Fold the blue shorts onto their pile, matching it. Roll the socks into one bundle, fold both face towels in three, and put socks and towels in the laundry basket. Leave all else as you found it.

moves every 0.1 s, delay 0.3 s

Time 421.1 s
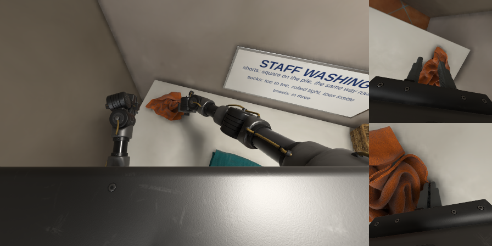C563 R507707376502591542600500494003e550616306 L434674358500590544514457589036e440644260 E500563

R508502499
R509503499
R508503499
R507502499
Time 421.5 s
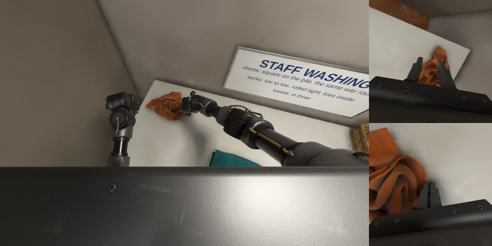C563 R509707376503591542600500494003e553617306 L434674358500590544514457589036e440644260 E500563

R508502499
R508503499
R507503499
hold
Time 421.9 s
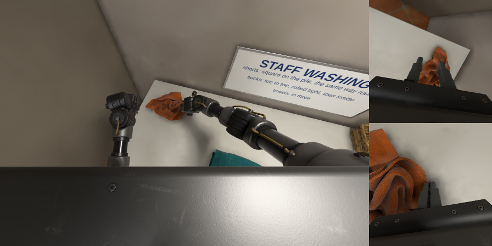C563 R511707376503591542600500494003e556618306 L434674358500590544514457589036e440644260 E500563

hold
hold
R501500500500500500506
R502499500500500500512
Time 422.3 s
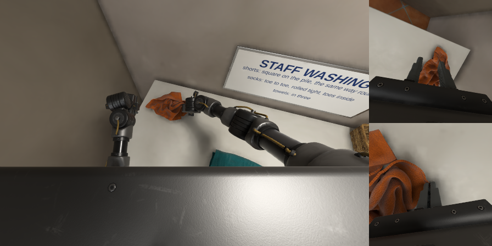C563 R512707376503591542600500494003e557618306 L434674358500590544514457589036e440644260 E500563

R502499500
R501498500499500500506
R499497500499497500500
R496497501498494500506
R494498501498490500500
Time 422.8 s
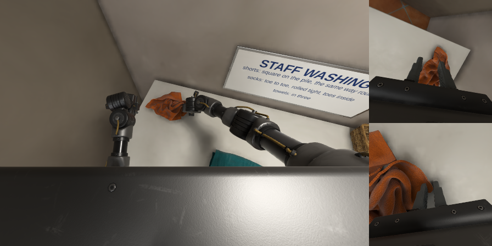C563 R513706375502591542600500494021e558618306 L434674358500590544514457589036e439644260 E500563

R493498501497488500506
R493498501497487500500
R493497502497487500506
R494498501497488499500
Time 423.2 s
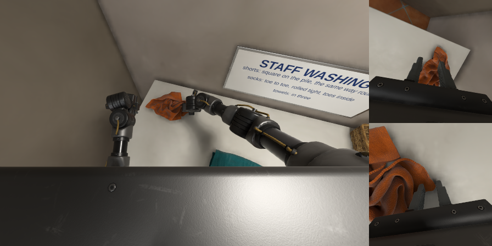C563 R511705376498592539600500505033e558617307 L434674358500590544514457589036e440644260 E500563

R495498501497490499500
R496498500498494500500
hold
hold
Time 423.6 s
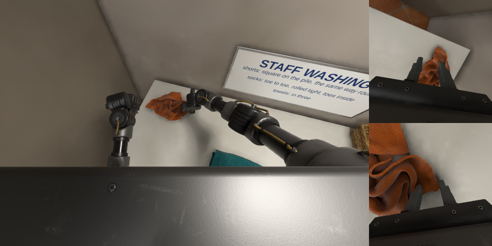C563 R509705376493594535598500521039e555614310 L434674358500590544514457589036e440644260 E500563

hold
R503502500
R504503500
R505504501
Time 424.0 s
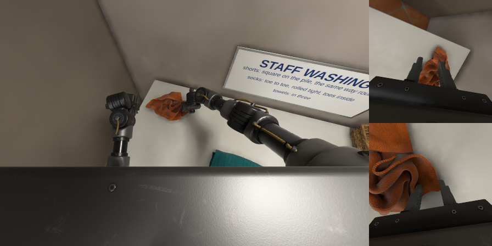C563 R508704376492594534597500523039e555613310 L434674358500590544514457589036e439644260 E500563

R505503501
hold
hold
hold
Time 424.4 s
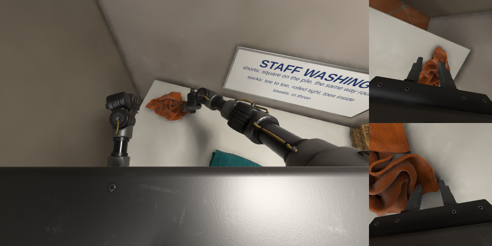C563 R510705377492594534597500523039e556613310 L434674358500590544514457589036e440644260 E500563

hold
R500501500
R500502500
R500503501
hold
R500502501
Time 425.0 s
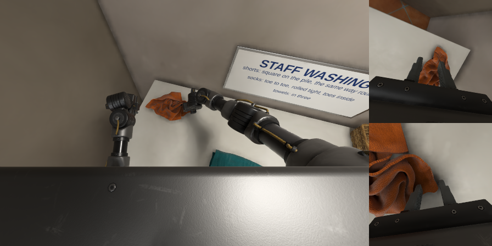C563 R510706377492594534597500523039e556614310 L434674358500590544514457589036e440644260 E500563

R500502501
R500502500
R500502500500500500495
hold
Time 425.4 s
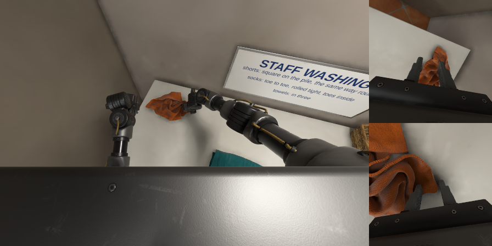C563 R510707377492594534597500523039e554613310 L434674358500590544514457589036e440644260 E500563

hold
hold
R500502500500500499494
hold
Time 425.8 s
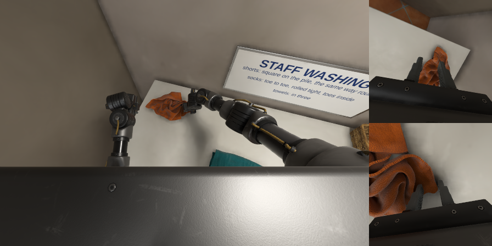C563 R510707377491594534597501523034e554613310 L434674358500590544514457589036e440644260 E500563

R501502500
hold
R501503500500500500496
hold
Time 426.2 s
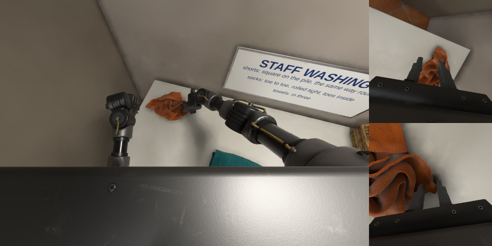C563 R510707377492594534597500523028e553613310 L434674358500590544514457589036e440644260 E500563

R501503500500500500494
hold
R501502500500500499495
hold
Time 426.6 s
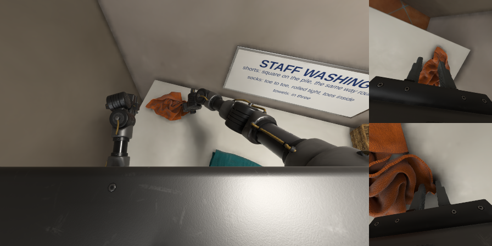C563 R510707377491594534597501523019e553613310 L434674358500590544514457589036e440644260 E500563

R501503500500500499496
hold
R502503500500500500496
hold
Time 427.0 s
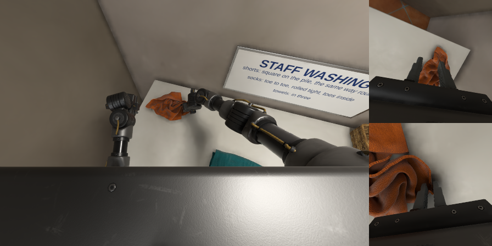C563 R510707377492594534597500523010e553613310 L434674358500590544514457589036e440644260 E500563

hold
R501503499
hold
hold
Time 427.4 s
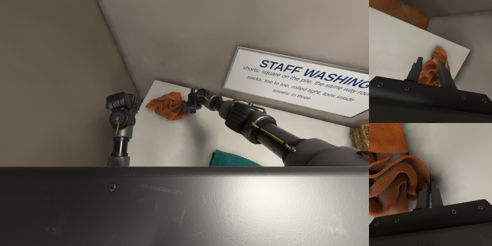C563 R510707378491594534597501523006e553613310 L434674358500590544514457589036e440644260 E500563

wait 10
R501504500
hold
R501503499
hold
hold
hold
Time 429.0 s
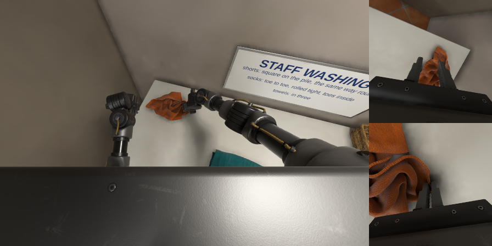C563 R510707378491594534597501523006e553613310 L434674359500590544514457589036e440644260 E500563

hold
hold
hold
hold
hold
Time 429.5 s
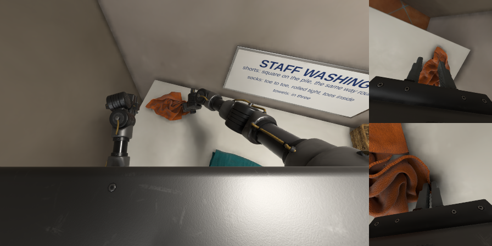C563 R510707378491594534597501523006e553613310 L434674358500590544514457589036e440644260 E500563

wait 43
R501498500
R501496500
R501492500
R501489499
R500486500
R500486500
R500488500
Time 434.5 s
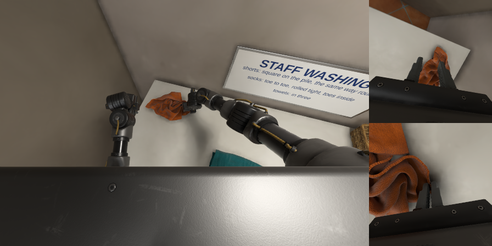C563 R510705377492594534597500523006e557613310 L434674358500590544514457589036e440644260 E500563

R501491500
R500494500
hold
hold
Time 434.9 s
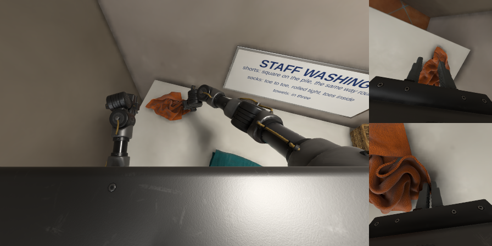C563 R510700377492594534597500523006e560613311 L434674358500590544514457589036e440644260 E500563

hold
R502500495499498499500
R505499491498496499500
R508499488497495499500
R509499487497495499500
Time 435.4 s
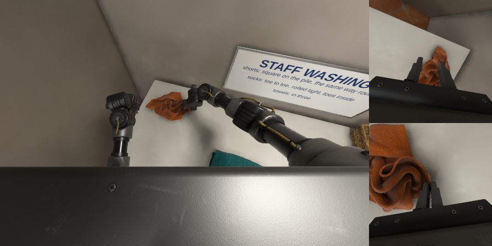C563 R510699377492594534597500523006e561613311 L434674358500590544514457589036e440644260 E500563

R509500486497495499500
R509500486498495499500
R508500486498495499500
R508500486497495499500
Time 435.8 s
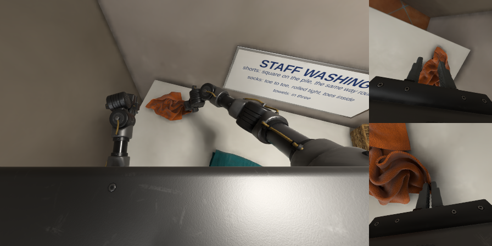C563 R513698373491595530596500529006e566614310 L434674358500590544514457589036e439644260 E500563

R508500486497495499500
R509500486497495499500
R509500486497495499500
R508500486497495499500
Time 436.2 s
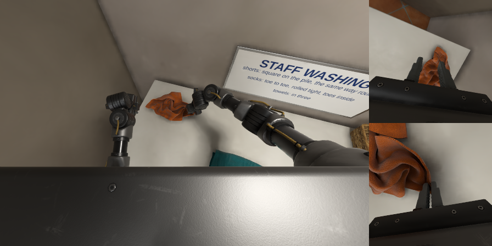C563 R516698367490596527594500535006e571616309 L434674358500590544514457589036e440644260 E500563

R509501485497496499500
R509502485497496499500e510501498
R509502484497496498500e510500498
R510503484497496498500
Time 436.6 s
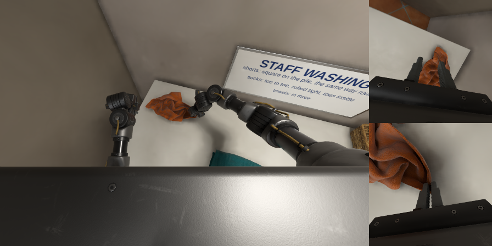C563 R520699362490597523591500541006e575617307 L434674358500590544514457589036e440644260 E500563

R509504484497497498500
R510506484497496499500
R510507484497496499500
R510507483497496498500
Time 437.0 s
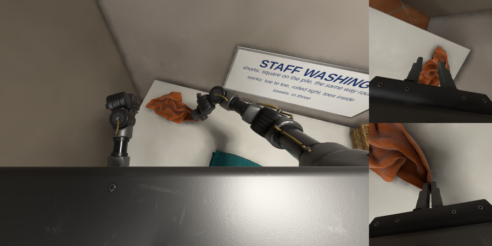C563 R523700356491598518589499546006e579618306 L434674358500590544514457589036e440644260 E500563

R509507483497496498500
R510508483497496498500
R511509482497496499500
R510508483497496499500
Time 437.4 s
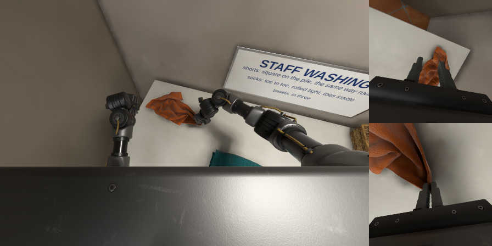C563 R527702350492599514586499550006e582619304 L434674358500590544514457589036e439644260 E500563

R507506488
hold
hold
hold
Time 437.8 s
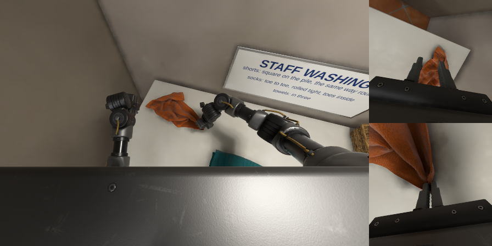C563 R531705344493599510584500555006e585621301 L434674358500590544514457589036e440644260 E500563

hold
hold
R500500500500500500507
R500499500
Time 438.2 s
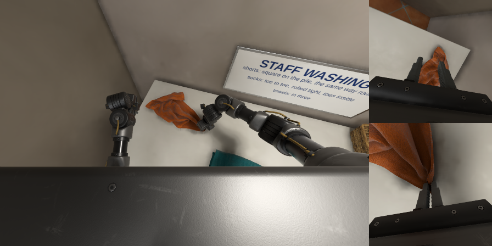C563 R531706343494599510584500555006e586621301 L434674358500590544514457589036e440644260 E500563

hold
hold
hold
hold
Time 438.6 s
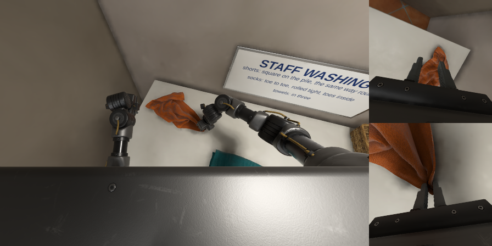C563 R531705343494599510584500555013e586621301 L434674358500590544514457589036e440644260 E500563

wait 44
R500500500500500500513
R500499500
R500498500500500500526
hold
hold
hold
R500498500499500499500
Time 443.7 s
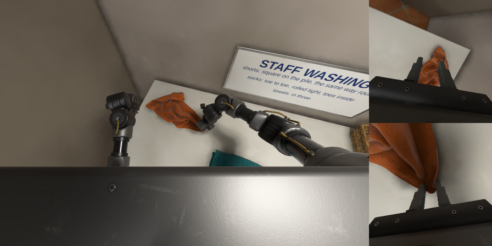C563 R531705343494599510584500555038e586621301 L434674358500590544514457589036e440644260 E500563

R500496499
R499493499498500498500
R499491498497500498500
R498490498496500497500
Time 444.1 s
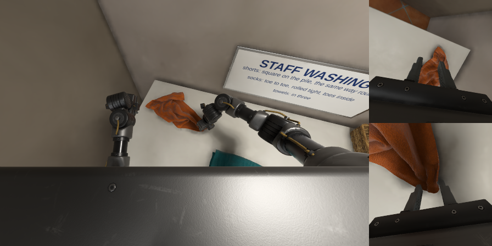C563 R531704343494599509584500555039e585620302 L434674358500590544514457589036e440644260 E500563

R499491498496500498500
R499494498497500498500
R500497499
hold
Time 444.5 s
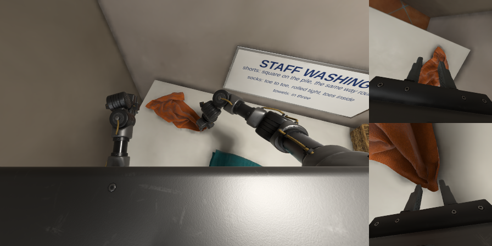C563 R531701342497600505584500555039e582619304 L434674358500590544514457589036e440644260 E500563

hold
hold
R499501502499502500500
R499503504499505500500
R499504506499507500500
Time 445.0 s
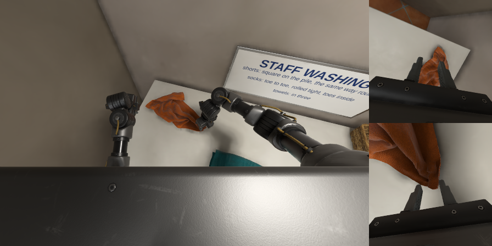C563 R531700342498600504584499555039e581618305 L434674358500590544514457589036e440644260 E500563

R499506506500508500500
R499506507500509500500
R499506507500510500500
R499506508499510500500
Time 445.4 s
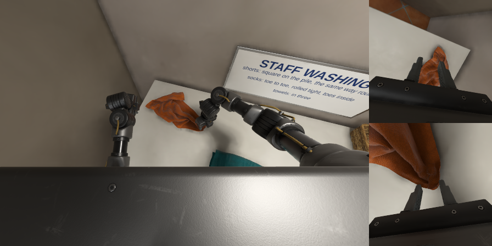C563 R530701343499600502587500549039e579618306 L434674358500590544514457589036e440644260 E500563

R498506508499509500500
R499505507499508500500
R499504505500507500500
hold
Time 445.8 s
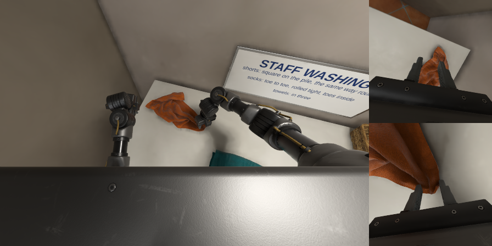C563 R530704346499600502593500537039e575618306 L434674358500590544514457589036e439644260 E500563

hold
hold
hold
R501501500
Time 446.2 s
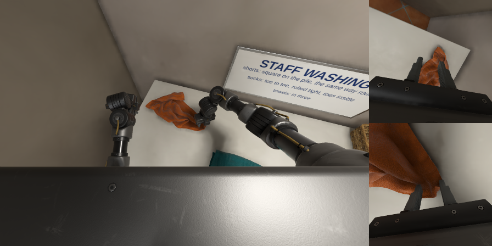C563 R529705348499600502595501530039e574618307 L434674358500590544514457589036e440644260 E500563

R501502500
R501503500
R501503500
R501503500
R501503500
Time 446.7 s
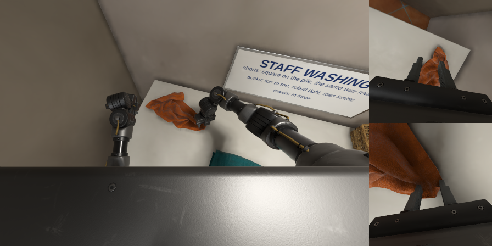C563 R530706348499600502595500530039e574618306 L434674358500590544514457589036e440644260 E500563

R500503500
R500503500
hold
hold
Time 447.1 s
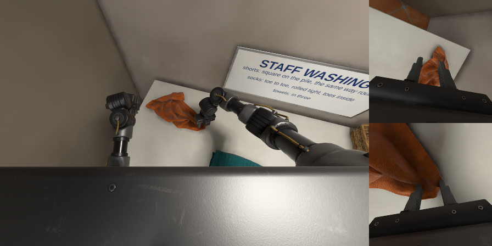C563 R530707348499600502595500530039e574618306 L434674358500590544514457589036e440644260 E500563

R500502500
R500502500500500500490
R500502500500500500490
R500502500500500500490
hold
R500502500500500500503
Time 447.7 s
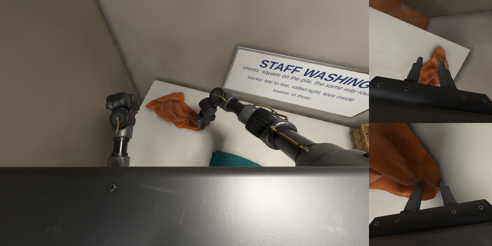C563 R530707348499600502595500530039e573618306 L434674358500590544514457589036e440644260 E500563

hold
R500503500500500500491
hold
hold
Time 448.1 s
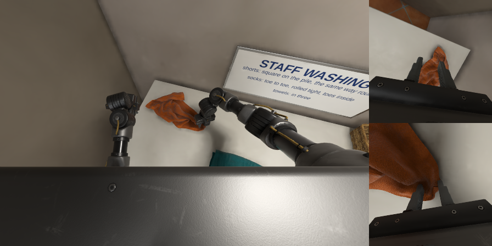C563 R530707348499600502595500530032e573618307 L434674358500590544514457589036e440644260 E500563

hold
R500502499499500500494
hold
R501503499500500500493
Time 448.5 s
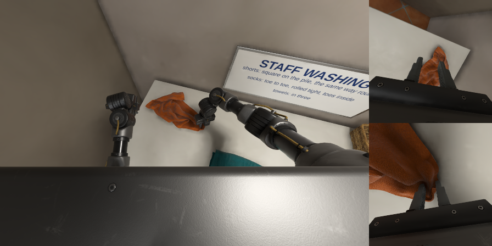C563 R530707349500600502595500530024e573618307 L434674358500590544514457589036e440644260 E500563

hold
R501502500500500501493
R501502500500500501493
hold
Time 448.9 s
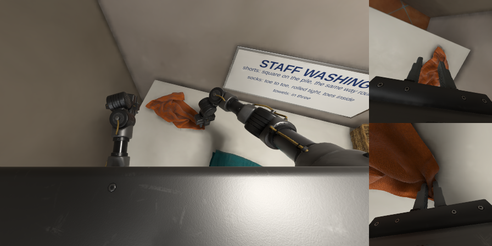C563 R530707348500600502595500530013e573618307 L434674358500590544514457589036e440644260 E500563

R500504500
hold
R501503500
R501502500
hold
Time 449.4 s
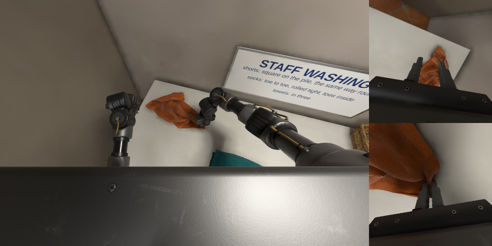C563 R530707349499600502595500530008e573618307 L434674358500590544514457589036e440644260 E500563

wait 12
R500502500
hold
hold
hold
hold
hold
hold
R501503500
hold
hold
R500502500
hold
hold
